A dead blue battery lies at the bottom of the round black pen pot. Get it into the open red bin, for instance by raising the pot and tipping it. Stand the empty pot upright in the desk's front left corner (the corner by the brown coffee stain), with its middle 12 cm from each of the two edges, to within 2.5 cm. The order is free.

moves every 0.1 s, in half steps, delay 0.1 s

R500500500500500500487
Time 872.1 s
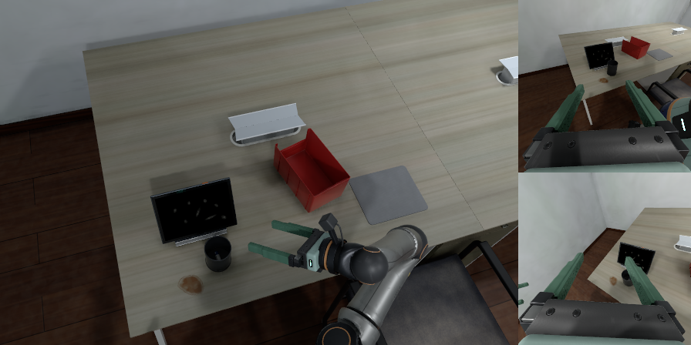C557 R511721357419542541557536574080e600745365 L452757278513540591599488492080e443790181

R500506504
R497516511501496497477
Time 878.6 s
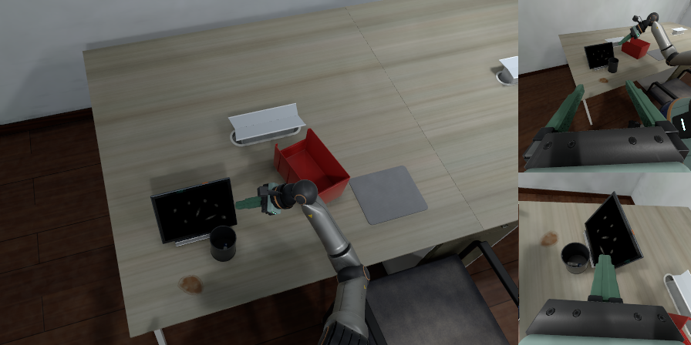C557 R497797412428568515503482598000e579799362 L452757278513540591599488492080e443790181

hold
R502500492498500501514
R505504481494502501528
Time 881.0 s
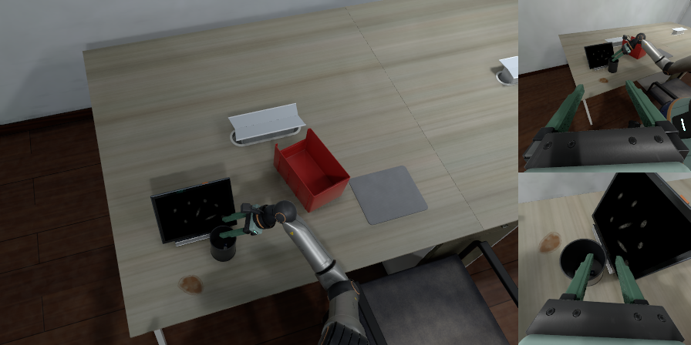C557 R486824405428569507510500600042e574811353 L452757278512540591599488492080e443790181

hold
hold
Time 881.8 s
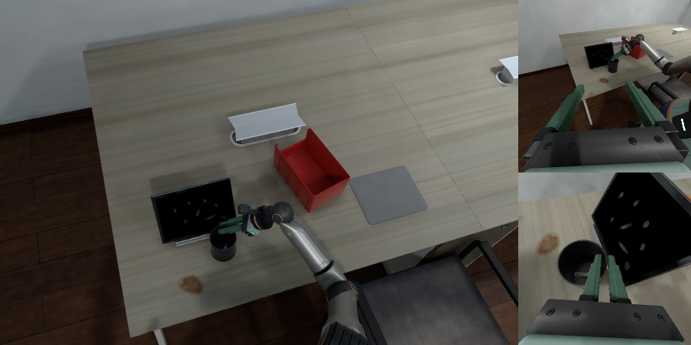C557 R485825405428569508510499599009e573811353 L452757278513540591599488492080e443790181

hold
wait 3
R501490502
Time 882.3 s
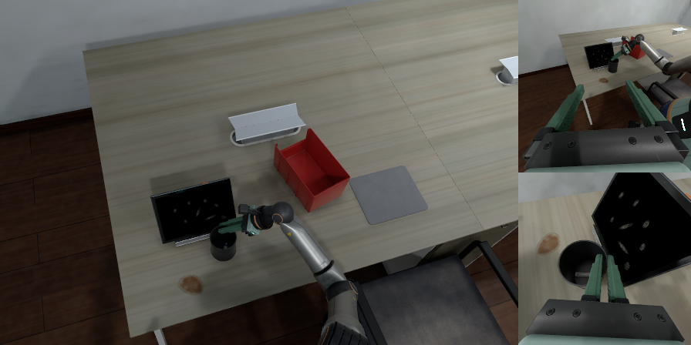C557 R485825405428569508510500599009e573811353 L452757278513540591599488492080e443790181

R504476503
R511454508
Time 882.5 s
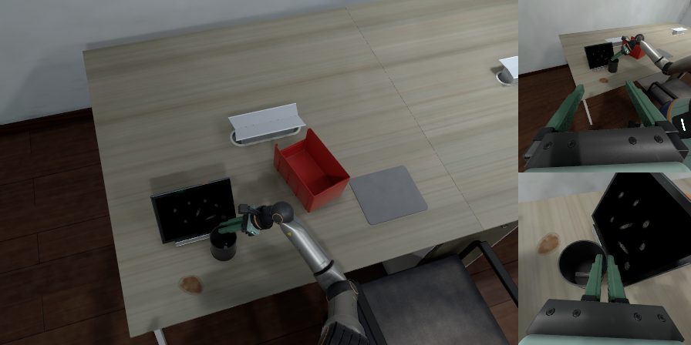C557 R485825405428569508510500599009e573811353 L452757278513540591599488492080e443790181

R522438515
R535426526504500500500e506470527
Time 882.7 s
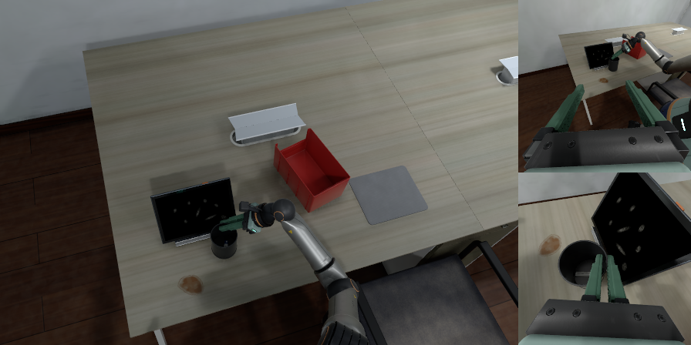C557 R486820406428569508510499599008e574809355 L452757278513540591599488492080e443790181

R543422533511498499500e508468527
R551418538520496498500
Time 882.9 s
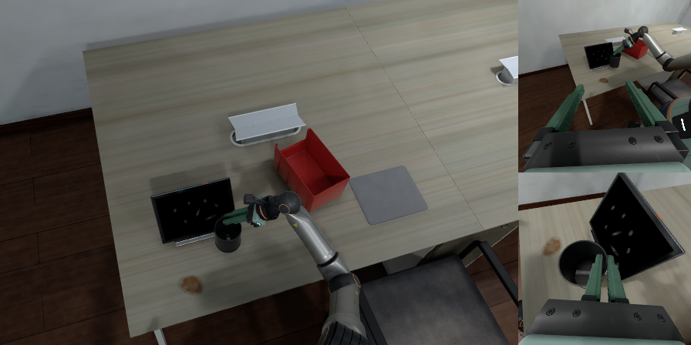C557 R490812409428569509510498599008e574806358 L452757278513540591599488492080e443790181

R557420541528496496500
R563424543534496495500
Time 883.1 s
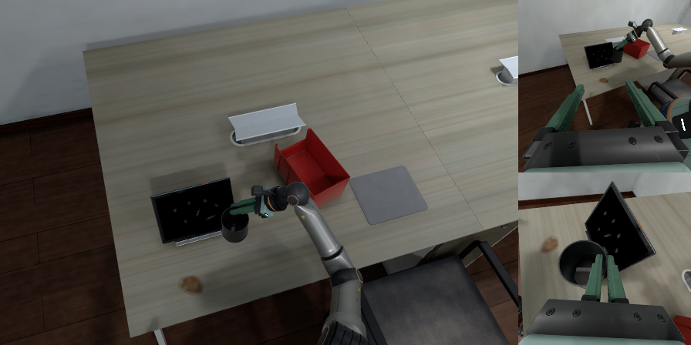C557 R495803413428568513509491599008e576802361 L452757278513540591599488492080e443790181

R564426545535496492500
R563434548535496490500
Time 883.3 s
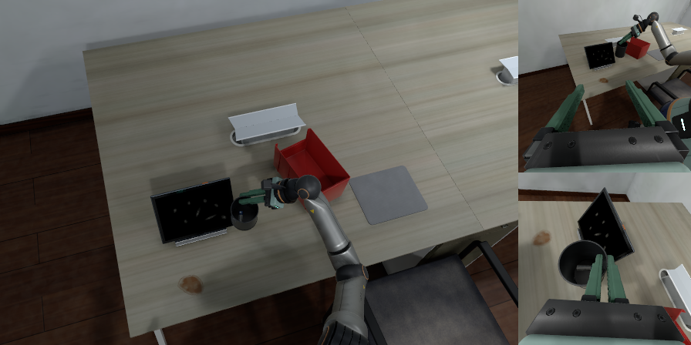C557 R502795419429567520507479597008e579798362 L452757278513540591599488492080e442790181

R564438554534498488500
R565448555533498486500
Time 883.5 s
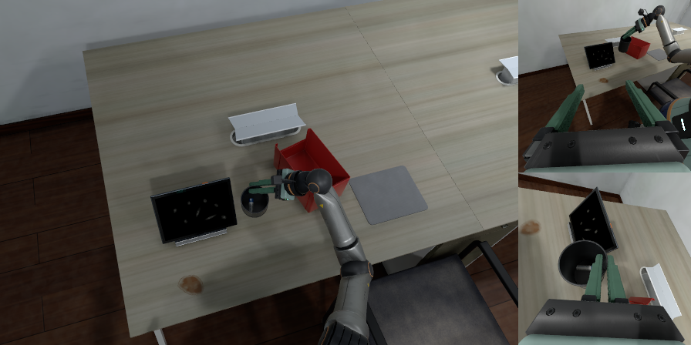C557 R509787424430566528504466594008e581794364 L452757278513540591599488492080e442790181

R564454558532496484500
R564462563532498484500
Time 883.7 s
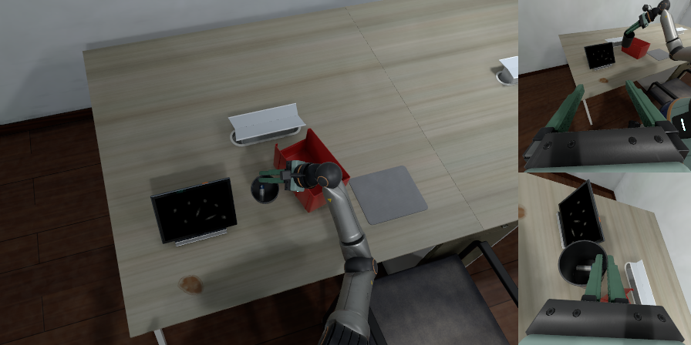C557 R516781430433566535501454589008e583791366 L452757278513540591599488492080e442790181

R564472565532498483500
R562484566531498481500
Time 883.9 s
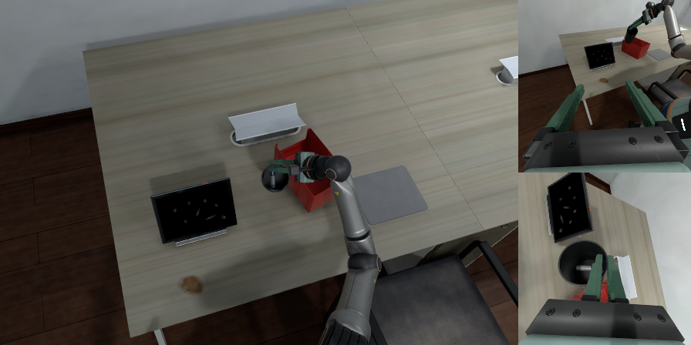C557 R523777437437565542497443582008e585787367 L452757278513540591599488492080e443790181

R559494570530500479500
R557502574529500477500
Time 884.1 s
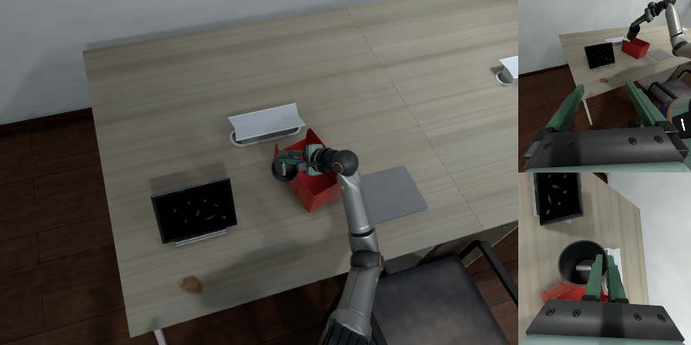C557 R529775445440564549491435575008e586785367 L452757278513540591599488492080e443790181

R555508575528500476500
R555512575525500475500
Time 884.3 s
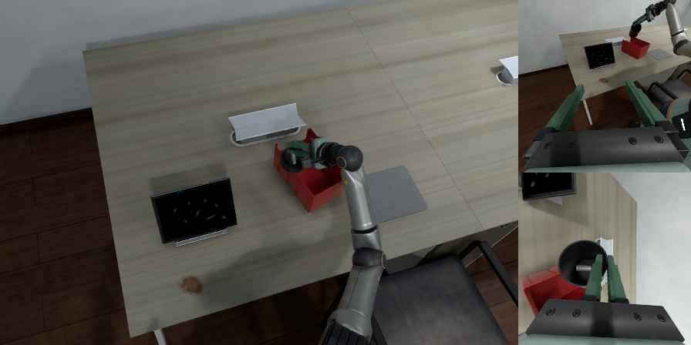C557 R536776453445563555485428568008e587782368 L452757278513540591599488492080e443790181

R552518574524500473500
R548520570522500474500
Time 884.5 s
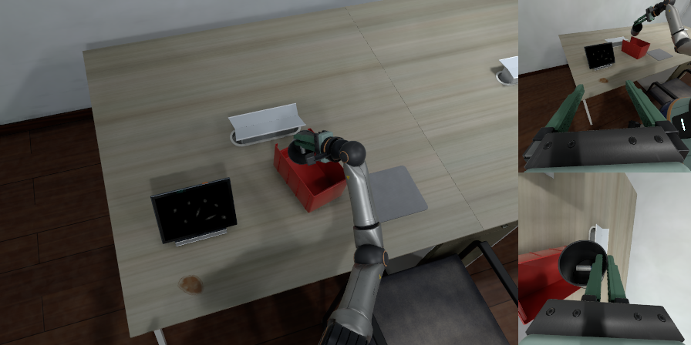C557 R542777461451562561478423560008e588780369 L452757278513540591599488492080e443790181

R541520562519500476500
R530514545513500482500
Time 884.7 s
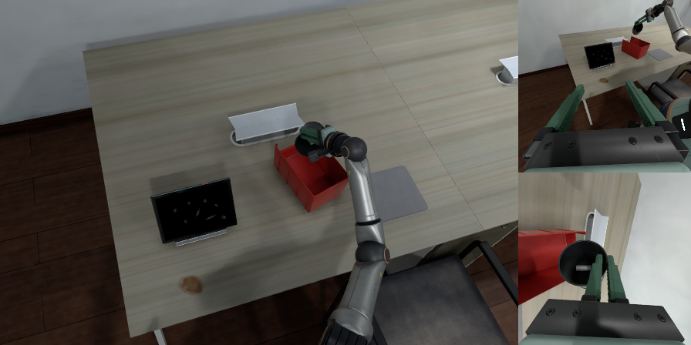C557 R547780469456561566470421554008e588777369 L452757278513540591599488492080e443790181

R515508528508500489500
R508504514
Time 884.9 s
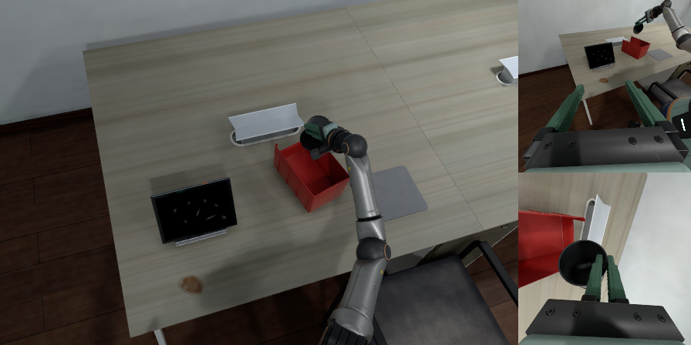C557 R551781474461561569464421549008e588775370 L452757278513540591599488492080e443790181

hold
hold
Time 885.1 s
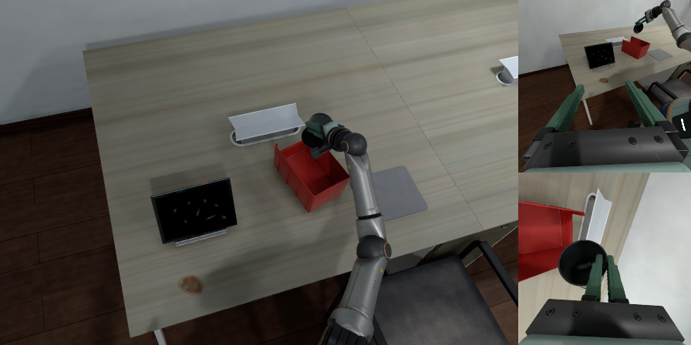C557 R551782476462561570462421548008e588774370 L452757278513540591599488492080e443790181

hold
hold
R498500496505500497500
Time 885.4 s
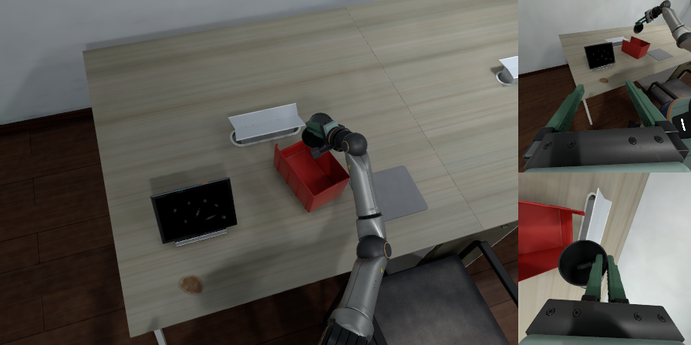C557 R552782476462561570462421548008e588774370 L452757278513540591599488492080e442790181

R497502495513498495500
R499504494522494495500
